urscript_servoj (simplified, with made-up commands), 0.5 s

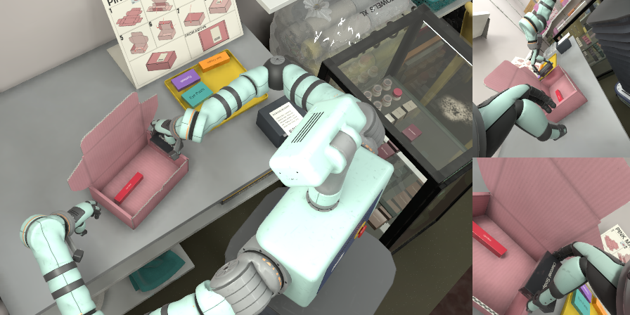R joints 68 33 -65 106 71 -112 120, 487 -32 967, 0 -1 -100, 100 -5 0, 78, tips 13 -8 104, 18 84 106, 3 82 105. L joints 34 58 -14 95 131 -101 -22, 462 282 1011, 2 -9 -100, -18 98 -9, 34, tips 13 -16 104, 18 -63 105, 4 -63 105. Torso joints 300. Base. Camera -76 549 2340, 24 -42 -87, -80 -60 7
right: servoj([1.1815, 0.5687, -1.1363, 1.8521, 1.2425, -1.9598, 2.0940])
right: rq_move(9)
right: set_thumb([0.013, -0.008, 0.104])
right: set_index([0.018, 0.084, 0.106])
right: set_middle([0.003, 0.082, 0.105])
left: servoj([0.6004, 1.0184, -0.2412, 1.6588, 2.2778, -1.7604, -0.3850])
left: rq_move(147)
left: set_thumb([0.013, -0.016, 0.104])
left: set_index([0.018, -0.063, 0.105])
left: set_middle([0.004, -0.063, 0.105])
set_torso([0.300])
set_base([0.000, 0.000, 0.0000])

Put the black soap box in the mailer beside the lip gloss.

right: servoj([1.1121, 0.4069, -1.2451, 1.6218, 0.9831, -1.7150, 1.9719])
right: rq_move(56)
right: set_thumb([0.013, 0.014, 0.107])
right: set_index([0.017, 0.073, 0.108])
right: set_middle([0.004, 0.070, 0.105])
left: servoj([0.5987, 1.0168, -0.2411, 1.6589, 2.2762, -1.7592, -0.3862])
left: set_index([0.017, -0.063, 0.105])
left: set_middle([0.003, -0.062, 0.106])
set_base([0.000, 0.000, -0.0001])
